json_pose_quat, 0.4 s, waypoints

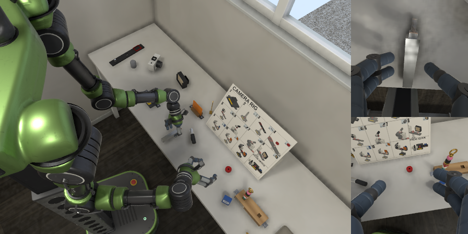R 473 -220 1088, 75 14 -64, 18 -98 0, 69, tips 0 -44 146, 12 42 147, -12 42 147. L 456 125 842, -17 -5 -98, 24 -97 0, 43, tips 0 31 146, 12 -30 147, -12 -30 147. Base. Camera 213 -536 2124, 19 49 -85, 93 -36 0
{"right": {"position": [0.473, -0.220, 1.088], "rotation": [0.038, -0.903, -0.082, -0.420], "gripper": 0.069, "thumb": [0.000, -0.044, 0.146], "index": [0.012, 0.042, 0.147], "middle": [-0.012, 0.042, 0.147]}, "left": {"position": [0.456, 0.125, 0.842], "rotation": [0.012, 0.989, 0.119, -0.089], "gripper": 0.043, "thumb": [0.000, 0.031, 0.146], "index": [0.012, -0.030, 0.147], "middle": [-0.012, -0.030, 0.147]}, "base": [0.000, 0.000, 0.000]}

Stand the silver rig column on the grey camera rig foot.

{"right": {"gripper": 0.070, "thumb": [0.000, -0.044, 0.145], "index": [0.012, 0.043, 0.147], "middle": [-0.012, 0.043, 0.147]}, "left": {"position": [0.453, 0.124, 0.819], "rotation": [0.013, 0.989, 0.119, -0.087], "gripper": 0.031, "thumb": [0.000, 0.023, 0.145], "index": [0.012, -0.025, 0.147], "middle": [-0.012, -0.025, 0.147]}}
